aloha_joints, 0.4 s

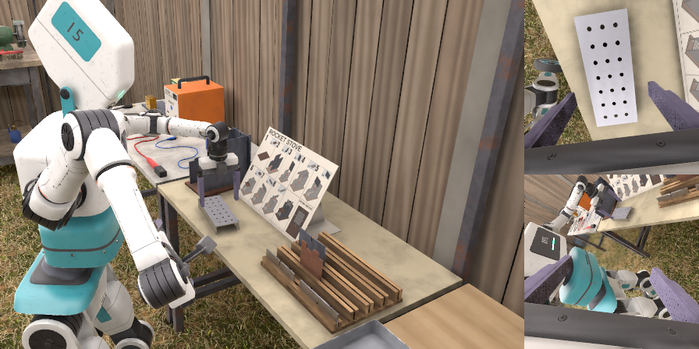R joints 148 25 134 88 37 113 90, 328 -359 348, -9 90 -42, 45 -34 -83, 128. L joints 34 69 -35 115 -106 97 -32, 386 368 76, 0 0 -100, 93 37 1, 116. Torso joints 362. Base. Camera 478 -1226 951, 3 90 -44, 100 -3 2
[0.588, 1.201, -0.619, 2.002, -1.854, 1.696, -0.566, 0.91, 2.580, 0.438, 2.345, 1.533, 0.650, 1.971, 1.565, 1.00, 0.362, 0.000, 0.000, 0.000]

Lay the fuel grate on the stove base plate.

[0.529, 1.191, -0.651, 1.978, -1.909, 1.616, -0.580, 0.91, 2.580, 0.438, 2.345, 1.533, 0.650, 1.971, 1.565, 1.00, 0.362, 0.000, 0.000, 0.000]
